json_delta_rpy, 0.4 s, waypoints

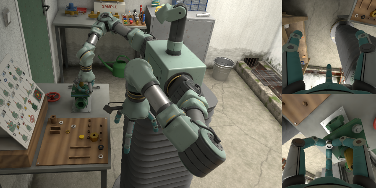R 364 -328 114, 0 0 -100, 27 -96 0, 20, tips 0 -18 132, 15 9 132, -16 9 132. L 278 298 366, 0 0 -100, 50 -87 0, 142, tips 0 82 147, 71 -41 147, -71 -41 147. Base. Camera 487 890 967, -29 -77 -57, -95 29 9

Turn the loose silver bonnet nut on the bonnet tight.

{"right": {"position": {"x": -0.4, "y": -0.8, "z": -1.8}, "rotation": {"roll": -4.6, "pitch": -1.5, "yaw": 13.0}, "grip": 0.15, "thumb": {"thumb_x": 0.0, "thumb_y": -0.9, "thumb_z": 1.0}, "index": {"index_x": 0.7, "index_y": 0.7, "index_z": 1.0}, "middle": {"middle_x": -1.0, "middle_y": 0.0, "middle_z": 1.0}}, "left": {"position": {"x": -0.1, "y": -0.1, "z": 0.0}}, "base": {"forward": -0.1, "left": 0.0, "turn_left": 0.0}}
